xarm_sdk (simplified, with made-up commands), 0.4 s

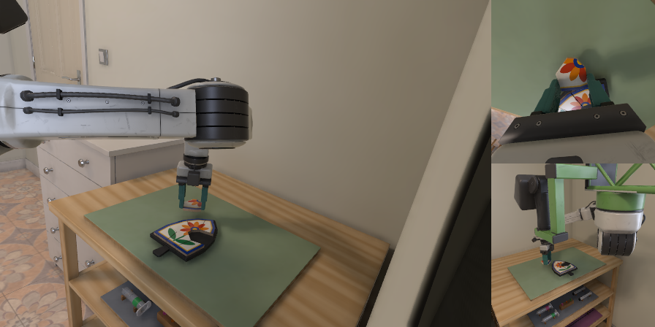R 826 -28 865, 1 0 -100, 60 -80 1, 52. Base. Camera 263 -511 1270, 82 47 -33, 54 -83 14
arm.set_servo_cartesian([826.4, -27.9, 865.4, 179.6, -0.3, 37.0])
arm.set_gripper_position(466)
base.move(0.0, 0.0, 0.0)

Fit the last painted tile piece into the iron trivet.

arm.set_servo_cartesian([783.1, -96.8, 863.8, 179.7, 0.1, 80.2])
arm.set_gripper_position(421)
base.move(0.0, 0.1, 0.0)
